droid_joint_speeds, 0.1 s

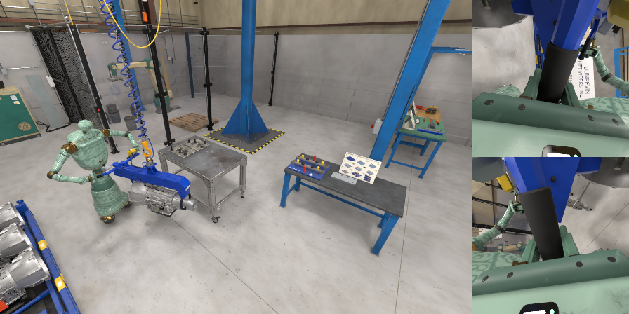R joints 6 58 -25 103 149 -59 -20, 382 -208 211, 20 94 -27, 46 -33 -82, 33. L joints 24 67 -47 105 149 -50 -20, 394 210 213, 18 -90 -40, -44 -44 78, 33. Torso joints 364. Base. Camera 2500 -1551 1616, -28 82 -50, 95 32 0

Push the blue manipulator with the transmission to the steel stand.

[-0.01, 0.00, 0.00, 0.01, 0.00, 0.00, -0.01, 1.00, -0.01, 0.01, 0.00, 0.01, 0.00, 0.01, -0.01, 1.00, 0.001, 0.045, -0.020, 0.01]
